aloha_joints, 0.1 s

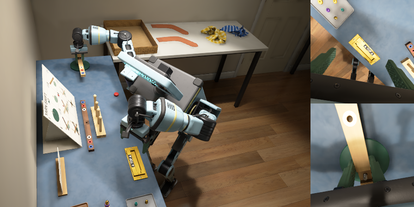R joints 104 135 -72 88 106 -91 -100, 104 -742 64, -1 -1 -100, 83 -55 0, 30. L joints 164 19 -95 67 120 -110 51, 556 131 265, 0 0 -100, 0 -100 0, 110. Torso joints 227. Base. Camera 1160 573 1147, -65 -39 -65, -60 79 12
[2.868, 0.339, -1.660, 1.162, 2.089, -1.918, 0.888, 1.00, 1.817, 2.352, -1.259, 1.544, 1.846, -1.592, -1.744, 0.27, 0.227, 0.000, 0.000, 0.000]

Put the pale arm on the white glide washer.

[2.868, 0.340, -1.660, 1.162, 2.089, -1.918, 0.888, 1.00, 1.823, 2.351, -1.273, 1.550, 1.841, -1.581, -1.742, 0.00, 0.227, 0.000, 0.000, 0.000]
